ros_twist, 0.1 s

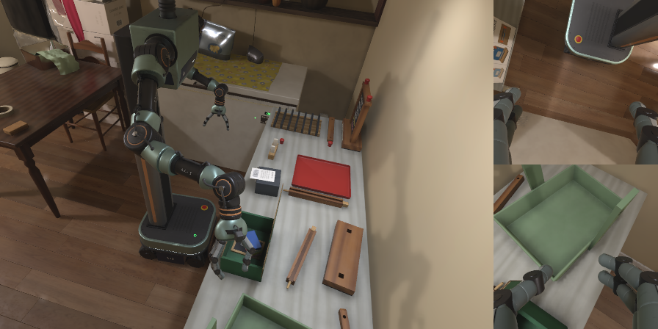R 471 -773 1083, 18 -54 -82, -88 -46 12, 55, tips 0 -37 146, 12 35 147, -12 35 147. L 180 322 808, -9 -10 -99, -98 -18 11, 126, tips 0 75 145, 12 -74 147, -12 -74 147. Base. Camera 514 -1196 1831, -6 76 -65, 99 14 8

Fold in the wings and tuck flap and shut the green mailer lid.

right_twist: {linear: {x: 0.000, y: -0.004, z: -0.003}, angular: {x: 0.00, y: 0.00, z: 0.00}}
right_gripper: {position: 0.055}
right_thumb: {thumb_x: 0.000, thumb_y: 0.000, thumb_z: 0.000}
right_index: {index_x: 0.000, index_y: 0.000, index_z: 0.000}
right_middle: {middle_x: 0.000, middle_y: 0.000, middle_z: 0.000}
left_twist: {linear: {x: -0.001, y: -0.005, z: 0.002}, angular: {x: 0.00, y: 0.00, z: 0.00}}
left_gripper: {position: 0.126}
left_thumb: {thumb_x: 0.000, thumb_y: 0.000, thumb_z: 0.000}
left_index: {index_x: 0.000, index_y: 0.000, index_z: 0.000}
left_middle: {middle_x: 0.000, middle_y: 0.000, middle_z: 0.000}
cmd_vel: {linear: {x: -0.022, y: -0.308}, angular: {z: -0.04}}
